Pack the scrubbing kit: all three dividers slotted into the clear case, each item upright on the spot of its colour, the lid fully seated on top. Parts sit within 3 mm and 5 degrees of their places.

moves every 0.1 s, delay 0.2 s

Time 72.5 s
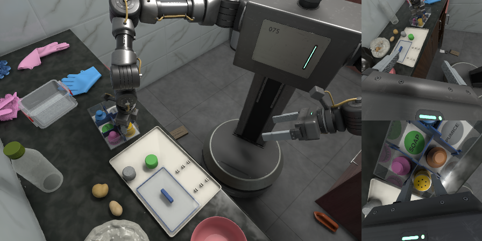C554 R444702389483598503518500598047e455605440 L565643347423559524554538575110e668625304

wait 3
R500485500
R501470499500499500519
R502461490500498500500
R504466480500496500500
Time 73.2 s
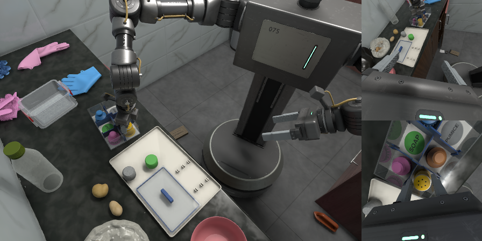C554 R444699389483598503518500598047e455602441 L565643347423559525554538575110e668625304

R506479463500493500500
R508492452501490500500
R509501447501489500500
R509502446500489500500e524501452
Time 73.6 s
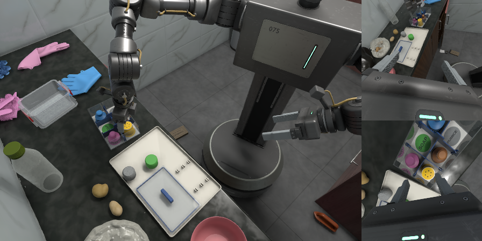C554 R446687379483598502511500599066e459597431 L565643347423559524554538575110e668625304

R509502447499490500500
R510502447499489500500
R510503447500489500500
R509506449500490501500
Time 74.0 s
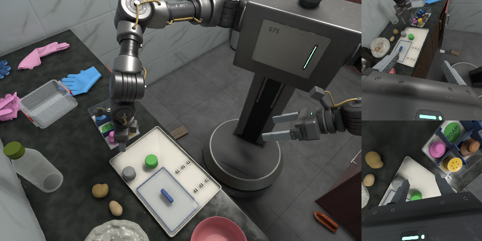C554 R449688358483599500496500600066e469599413 L565643347423559524554538575110e668625304

R506513462500493501500
R503520477499495501500
R500519491
R499514498
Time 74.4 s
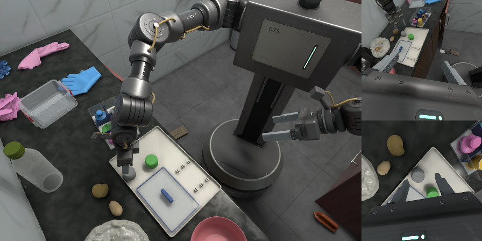C554 R452692340483598498484499599066e480606398 L565643346423559524554538575110e668625304

R500507500
R500504500
Re498505501
hold
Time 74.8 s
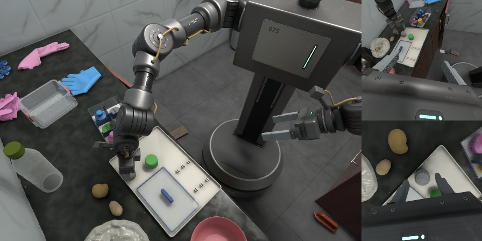C554 R452697339482598497483500598066e480608397 L565643347423559524554538575110e668625304

hold
R500500501
hold
R501502500
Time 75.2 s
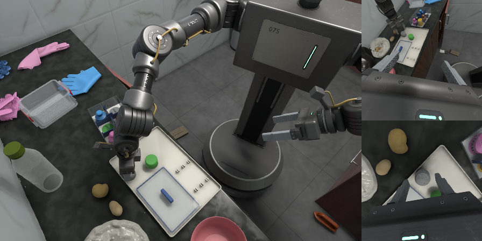C554 R452697339482598497483500598066e480610397 L565643347423559524554538575110e668625304

R500507500500501499500
R499512501
R499514501
R500512500
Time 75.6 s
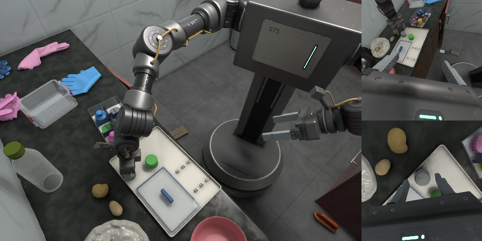C554 R452699339483599497483500599066e480611397 L565643347423559524554538575110e668625304

R501509500
R500505500
R500502500
hold
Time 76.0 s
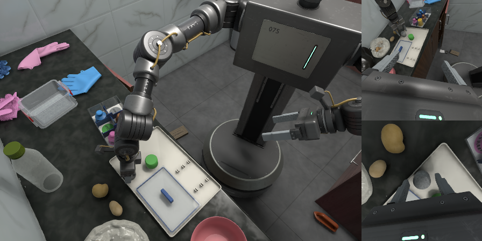C554 R452703339483599497484500599066e480614397 L565643347423559524554538575110e668625304

hold
R500499500500500500476
hold
hold
hold
